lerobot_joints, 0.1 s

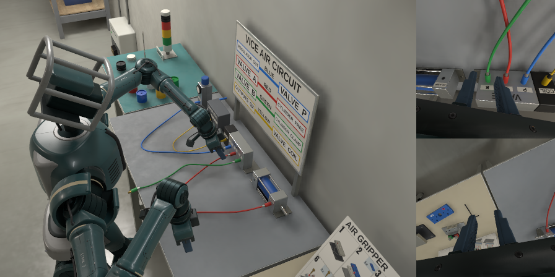R joints 130 87 -99 132 -73 105 -133, 304 -339 300, 15 0 -99, 0 100 0, 30. L joints 91 44 -105 103 64 -62 63, 542 184 108, 43 -4 -90, 8 100 0, 30. Torso joints 446. Base. Camera 195 -1023 1269, 18 74 -65, 98 -22 1
{"right_j1.pos": 130.0, "right_j2.pos": 87.2, "right_j3.pos": -99.3, "right_j4.pos": 132.3, "right_j5.pos": -73.4, "right_j6.pos": 105.2, "right_j7.pos": -132.8, "right_grip.pos": 27, "left_j1.pos": 91.2, "left_j2.pos": 44.0, "left_j3.pos": -105.5, "left_j4.pos": 102.8, "left_j5.pos": 64.2, "left_j6.pos": -61.9, "left_j7.pos": 63.1, "left_grip.pos": 28, "t1.pos": 446.3, "forward.pos": 0.0, "left.pos": 0.0, "turn_left.pos": 0.0}

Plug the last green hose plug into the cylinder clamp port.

{"right_j1.pos": 130.0, "right_j2.pos": 87.2, "right_j3.pos": -99.3, "right_j4.pos": 132.3, "right_j5.pos": -73.5, "right_j6.pos": 105.2, "right_j7.pos": -132.9, "right_grip.pos": 27, "left_j1.pos": 91.6, "left_j2.pos": 51.6, "left_j3.pos": -106.1, "left_j4.pos": 111.9, "left_j5.pos": 66.8, "left_j6.pos": -56.4, "left_j7.pos": 45.4, "left_grip.pos": 28, "t1.pos": 446.4, "forward.pos": 0.0, "left.pos": 0.0, "turn_left.pos": 0.0}
